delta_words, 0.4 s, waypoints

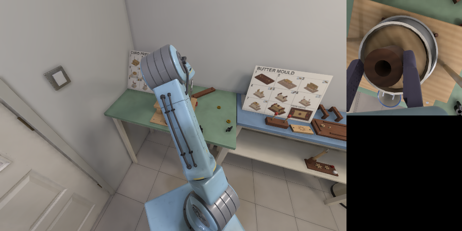R 36 489 707, -9 84 54, 99 0 16, 52. Base. Head -23 46. Camera 676, 0 72 70, 100 0 0

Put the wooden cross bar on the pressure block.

R right 5 up 40 away 1 tipaway 0 B500500500
